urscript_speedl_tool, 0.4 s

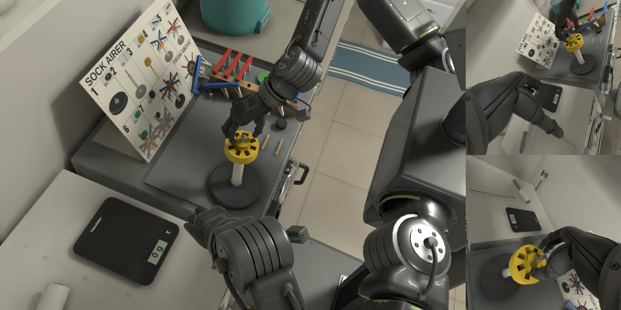R 71 687 506, -1 100 1, -97 0 -25, 40, tips 13 13 105, 20 65 106, 5 65 106, -8 34 55, -18 33 50. L 20 595 218, 4 100 -8, 50 -8 -86, 81, tips 13 10 103, 18 -89 104, 3 -90 105, -11 -90 102, -24 -88 86. Base. Camera 939, 6 83 55, 100 -7 0

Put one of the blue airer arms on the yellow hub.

speedl(in_tool([-0.053, -0.058, -0.055, -0.01, 0.04, -0.15]), a=5) # right
rq_move(179) # right
set_thumb([0.000, 0.012, -0.004]) # right
set_index([-0.001, -0.009, -0.002]) # right
set_middle([0.000, -0.010, -0.004]) # right
set_ring([0.000, 0.000, 0.000]) # right
set_little([0.000, 0.000, 0.000]) # right
speedl(in_tool([0.000, 0.000, 0.000, 0.00, 0.00, 0.00]), a=5) # left
rq_move(0) # left
set_thumb([0.000, 0.000, 0.000]) # left
set_index([0.000, 0.000, 0.000]) # left
set_middle([0.000, 0.000, 0.000]) # left
set_ring([0.000, 0.000, 0.000]) # left
set_little([0.000, 0.000, 0.000]) # left
set_base([0.000, 0.000, 0.000])
